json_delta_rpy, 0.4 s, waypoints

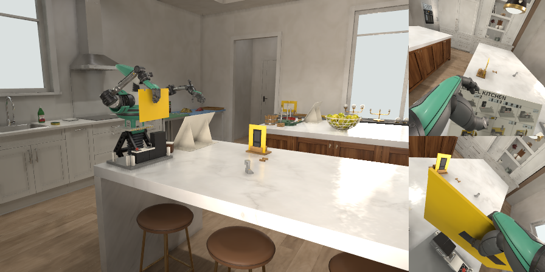R 570 -368 399, -4 -2 -100, 98 17 -4, 0, tips 17 40 123, 22 56 124, 5 55 123, -13 63 122, -28 65 110. L 446 295 358, 32 -69 -65, -91 -42 0, 64, tips 15 -7 124, 24 -86 125, 6 -86 125, -10 -40 66, -22 -40 59. Base. Camera 1854 -1715 519, -54 82 -19, 83 55 0

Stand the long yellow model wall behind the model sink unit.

{"right": {"position": {"x": 39.7, "y": -46.4, "z": -66.4}, "rotation": {"roll": -0.4, "pitch": -0.2, "yaw": -6.8}, "thumb": {"thumb_x": 2.4, "thumb_y": 25.0, "thumb_z": -12.5}, "index": {"index_x": -1.3, "index_y": -11.1, "index_z": -4.7}, "middle": {"middle_x": 0.1, "middle_y": -9.8, "middle_z": -5.7}, "ring": {"ring_x": 0.0, "ring_y": -0.1, "ring_z": 0.0}, "little": {"little_x": 0.2, "little_y": 0.8, "little_z": 0.0}}, "left": {"position": {"x": -0.4, "y": 0.0, "z": -0.2}, "rotation": {"roll": -0.4, "pitch": -0.2, "yaw": -0.6}, "thumb": {"thumb_x": -0.1, "thumb_y": -0.1, "thumb_z": 0.0}, "index": {"index_x": 0.0, "index_y": 0.2, "index_z": 0.0}, "middle": {"middle_x": 0.0, "middle_y": 0.1, "middle_z": 0.0}, "ring": {"ring_x": 0.0, "ring_y": -0.4, "ring_z": -0.3}, "little": {"little_x": 0.4, "little_y": 0.0, "little_z": -0.7}}, "base": {"forward": -0.2, "left": 0.7, "turn_left": 0.0}}
